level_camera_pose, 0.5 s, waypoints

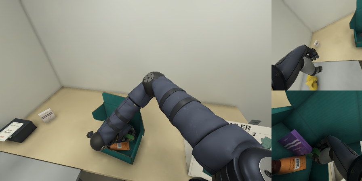R -45 596 346, 39 92 7, 33 -21 92, 17, tips 15 29 125, 21 62 126, 4 61 126, -13 60 121, -28 57 109. L -445 351 153, -1 100 4, 28 4 -96, 31, tips 15 -24 125, 21 -70 125, 4 -70 125, -13 -71 121, -27 -73 109. Base. Head -28 38. Camera 662, 0 61 79, 100 0 0
R489649336539592507533479592017t500500500i500500500m500500500r500500500l500500500 L389588288499600504528504404031t500500500i500500500m500500500r500500500l500500500 B500500500 E500500

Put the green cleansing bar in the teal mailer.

R489649336539592506533479592033t500492500i500509500m500510500r501511500l499515500 Lm500501500 E501500
